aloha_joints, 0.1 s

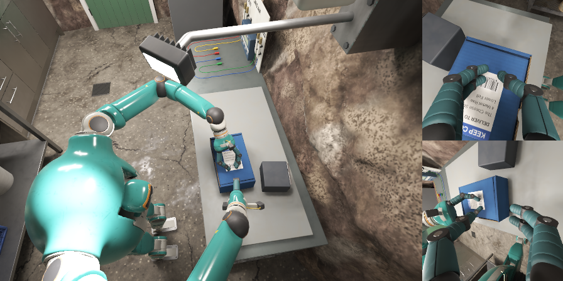R joints 123 57 -118 101 -35 27 -53, 505 -34 203, 22 61 -77, -1 -78 -62, 60, tips 0 -39 145, 12 38 147, -12 38 147. L joints 66 61 -54 100 -83 57 -116, 509 108 120, 21 -61 -76, -95 -30 -2, 17, tips 0 17 146, 12 -15 147, -12 -19 147. Torso joints 488. Base. Camera 396 -277 1005, 4 51 -86, 99 -14 -3
[1.143, 1.063, -0.934, 1.752, -1.443, 0.987, -2.029, 0.13, 0.000, 0.017, 0.146, 0.012, -0.015, 0.147, -0.012, -0.019, 0.147, 2.147, 1.002, -2.061, 1.769, -0.604, 0.467, -0.923, 0.48, 0.000, -0.039, 0.145, 0.012, 0.038, 0.147, -0.012, 0.038, 0.147, 0.488, 0.000, 0.000, 0.000]

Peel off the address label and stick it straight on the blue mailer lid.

[1.150, 1.038, -0.945, 1.746, -1.456, 0.984, -2.011, 0.15, 0.000, 0.017, 0.146, 0.012, -0.015, 0.147, -0.012, -0.023, 0.149, 2.149, 1.004, -2.061, 1.768, -0.604, 0.469, -0.923, 0.48, 0.000, -0.039, 0.145, 0.012, 0.038, 0.147, -0.012, 0.038, 0.146, 0.488, 0.000, 0.000, 0.000]
